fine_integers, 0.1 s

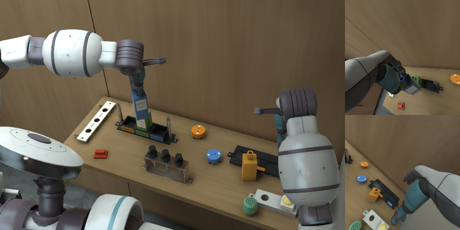R 532 -604 282, 1 0 -100, 100 0 1, 119, tips 21 -14 152, 30 130 154, 6 130 155. L 676 -104 285, -1 1 -100, -91 -42 0, 10, tips 22 -42 153, 33 -73 154, 9 -72 154. Camera -487 -535 1301, 70 19 -68, 20 -98 -7
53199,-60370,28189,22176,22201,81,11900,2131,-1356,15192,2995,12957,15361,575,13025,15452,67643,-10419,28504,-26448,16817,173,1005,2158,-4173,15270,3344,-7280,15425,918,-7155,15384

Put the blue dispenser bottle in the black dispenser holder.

53180,-60377,28196,22177,22200,81,11900,2124,-1353,15192,2996,12954,15362,572,13023,15453,68711,-11506,28451,-25089,18879,59,0,2208,-5587,14861,3225,-6492,15176,849,-6544,15111
